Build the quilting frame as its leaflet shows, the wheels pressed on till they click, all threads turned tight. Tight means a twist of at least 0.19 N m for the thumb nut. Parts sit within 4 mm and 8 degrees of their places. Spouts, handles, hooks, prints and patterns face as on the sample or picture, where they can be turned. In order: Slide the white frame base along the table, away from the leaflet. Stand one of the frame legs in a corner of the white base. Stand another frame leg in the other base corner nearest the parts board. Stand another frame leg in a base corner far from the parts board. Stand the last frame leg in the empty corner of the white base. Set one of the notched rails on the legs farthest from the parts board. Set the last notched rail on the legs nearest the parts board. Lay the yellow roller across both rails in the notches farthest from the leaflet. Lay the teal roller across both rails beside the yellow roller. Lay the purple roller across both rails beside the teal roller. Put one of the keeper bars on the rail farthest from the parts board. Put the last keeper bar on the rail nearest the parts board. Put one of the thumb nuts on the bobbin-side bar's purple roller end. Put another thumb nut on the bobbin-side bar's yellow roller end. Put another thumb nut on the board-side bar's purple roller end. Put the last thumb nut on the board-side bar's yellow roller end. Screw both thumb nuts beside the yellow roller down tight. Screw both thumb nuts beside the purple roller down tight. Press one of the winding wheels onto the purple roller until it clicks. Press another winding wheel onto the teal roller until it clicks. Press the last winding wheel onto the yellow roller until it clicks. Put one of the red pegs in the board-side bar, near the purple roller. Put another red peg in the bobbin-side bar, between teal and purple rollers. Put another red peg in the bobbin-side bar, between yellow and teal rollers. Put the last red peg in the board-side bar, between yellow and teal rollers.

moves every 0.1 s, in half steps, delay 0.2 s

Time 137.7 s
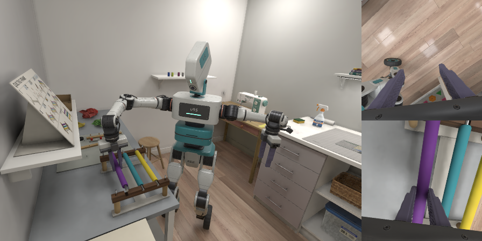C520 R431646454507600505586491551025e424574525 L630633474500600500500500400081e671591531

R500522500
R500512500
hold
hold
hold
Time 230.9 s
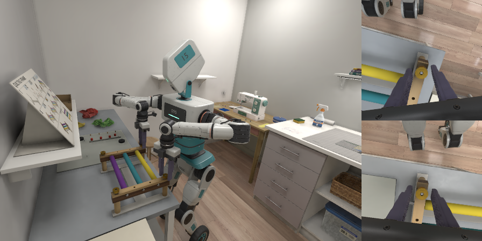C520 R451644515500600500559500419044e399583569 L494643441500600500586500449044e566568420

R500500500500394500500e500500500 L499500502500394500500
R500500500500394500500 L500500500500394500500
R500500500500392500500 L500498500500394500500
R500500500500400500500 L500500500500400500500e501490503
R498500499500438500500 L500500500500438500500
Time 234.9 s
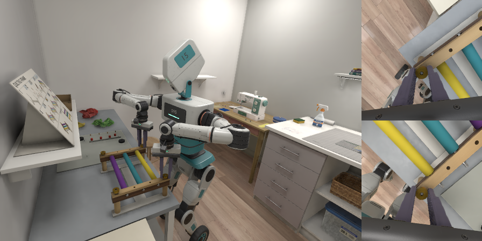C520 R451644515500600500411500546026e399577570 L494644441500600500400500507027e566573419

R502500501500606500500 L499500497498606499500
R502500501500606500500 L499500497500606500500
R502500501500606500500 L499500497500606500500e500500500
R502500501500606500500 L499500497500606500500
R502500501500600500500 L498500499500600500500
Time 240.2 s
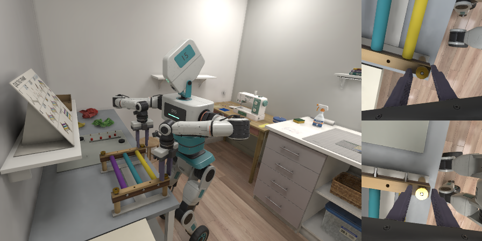C520 R451644515500600500585500552044e399587569 L494644441500600500557500582044e565564421

hold
hold
hold
R500500500501502498500 L501500498500502500500
R500500500501512498500 L501500498500512500490
R500500500501528498500 L501500498500528500500
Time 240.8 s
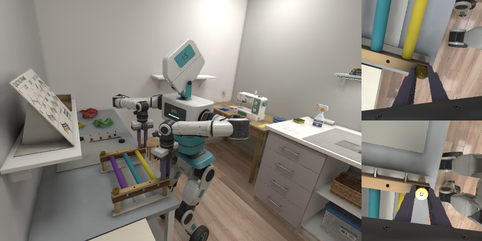C520 R451644515500600500585500552027e399587569 L494644441500600500557500582026e565564421

R500500500501560498500 L501500498500560500500
R500500500501588498500e501490503 L501500498500590500500
R500500500501602498500 L501500498500602500500e501506498
R500500500501604498500 L501500498500604500500
R500500500501604498500 L501500498500604500500
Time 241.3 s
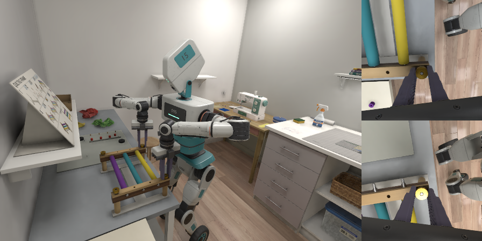C520 R451644515500600500599500512027e399586569 L494644441500600500586500550025e565565420

R500500500501604498500 L501500498500604500500e503504499
R500500500500604500500 L501500498500606500500
R500500500498604499500 L501500498500606500500
R500500500498606499500e500486507 L501500498500604500500
R500500500498606499500 L501500498500604500500e501508498
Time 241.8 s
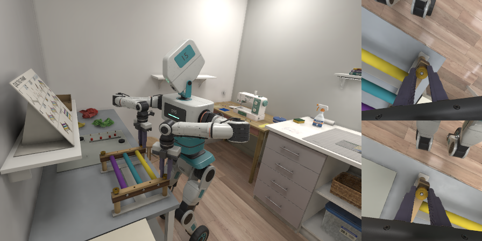C520 R451644515500600500565501424027e399584568 L494644441500600500590500456025e565567420

R500500500498604499500 L501500498500606500500
R499500502498604499500 L501500498500606500500
R499500502500604500500 L501500498500604500500e500504500
R499500502500596500500 L501500498500596500500
R499500502499560502500 L501500498500560500500
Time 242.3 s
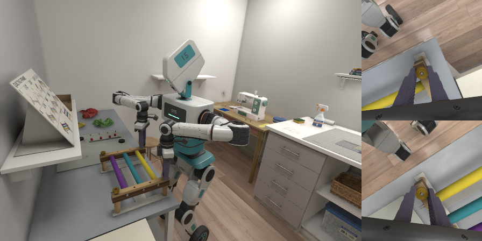C520 R451644515500600501471501404027e399581569 L494644441500600500512500401025e565570419

L501500498500522500500
R499500502500504500500
hold
hold
R499500502499536502500 L501500498501534498500
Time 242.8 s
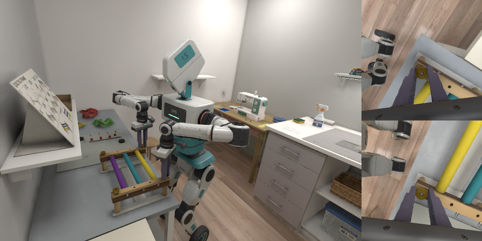C520 R451644515500600501431501428027e399580569 L494644441500600500465500406025e566570419

R499500502499566502500 L501500498501564498500
R499500502499548502500 L501500498500546500500
R499500502499518502500 L501500498500516500500
hold
hold
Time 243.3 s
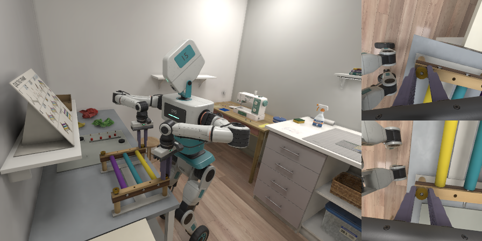C520 R451644515501600500412501453027e399580569 L494644441500600500439500421025e566571419

R499500502499536502500 L501500498501532498500
R499500502499570502500 L501500498501560498500e497498501
R499500502499552502500 L501500498501544498500
L501500498501516498500
hold
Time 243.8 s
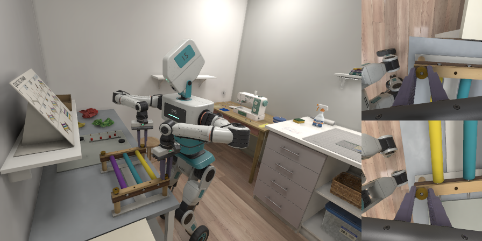C520 R451644515501600500402501480027e399579570 L494644441500600500422500437025e566571419

hold
R501500503499532502500e502490501 L501500498501530498500
R501500503500558500500 L501500498501554498500
R501500503500542500500 L501500498501538498500
L501500498501514498500
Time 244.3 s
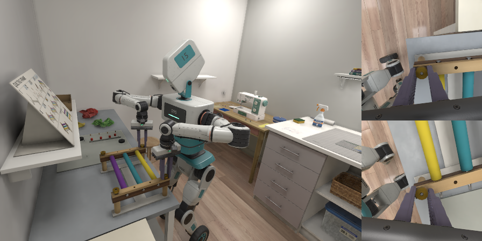C520 R451644515501600500400501498027e399578570 L494644441500600500413500451025e566572419

hold
hold
R501500503502532501500 L501500498500538500500
R501500503502558501500 L501500498500570500500
R501500503502542501500 L501500498499552497500
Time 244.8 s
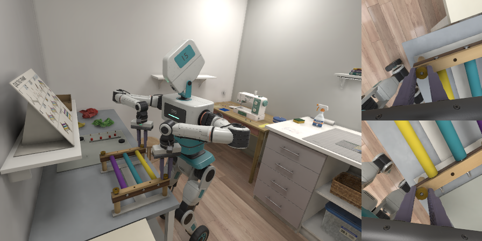C520 R451644515501600500401501517027e399578570 L494644441500600500406500467025e566572419

hold
hold
hold
R501500503502532501500 L501500498498534499500e497494501
R501500503502560501500 L501500498500562500500
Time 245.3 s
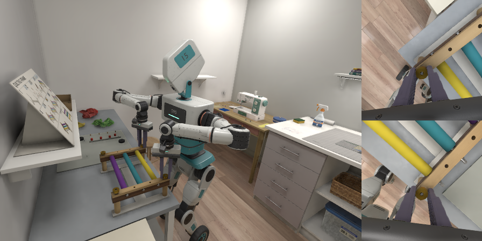C520 R451644515501600500410501544027e399577570 L494644441500600500400500501025e566573419

R501500503502544501500 L501500498498544499500
hold
R501500503502502501500
hold
hold
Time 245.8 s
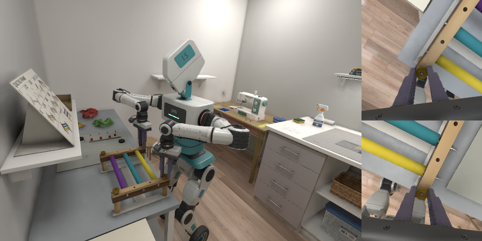C520 R451644515501600500427501569027e399576570 L494644441500600500405500531025e566573419

R501500503502534501500 L501500498500532500500
R501500503502564501500 L501500498500558500500
R502500501502548501500 L501500498498542499500
hold
hold
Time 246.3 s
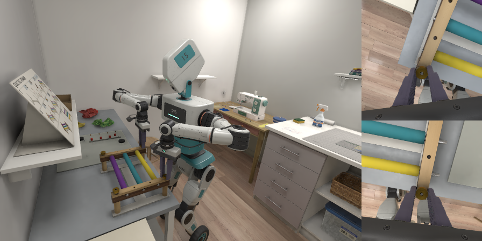C520 R451644515500600500450500587027e400576570 L494644441500600500416500554025e566574418

hold
R502500501502530501500e501488498 L500500500500532500500
R502500501502554501500 L501500498500560500500
R502500501502540501500 L501500498498544499500
hold
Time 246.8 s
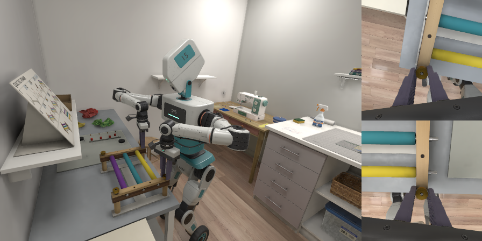C520 R451644515500600500467500594027e400575570 L494644441500600500428500569025e566574418

hold
hold
R502500501502534501500 L501500498500528500500e499494502
R502500501502562501500 L501500498500552500500
R502500501502544501500 L501500498498538499500
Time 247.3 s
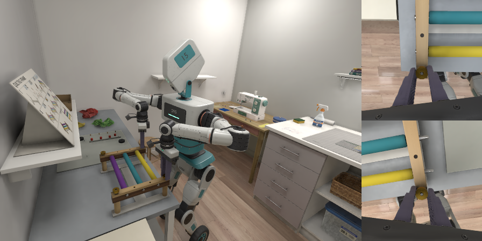C520 R451644515500600500482500598027e400574570 L494644441500600500439500579025e566575418

hold
R502500501500502500500
hold
hold
R502500501500532500500 L501500498500528500500
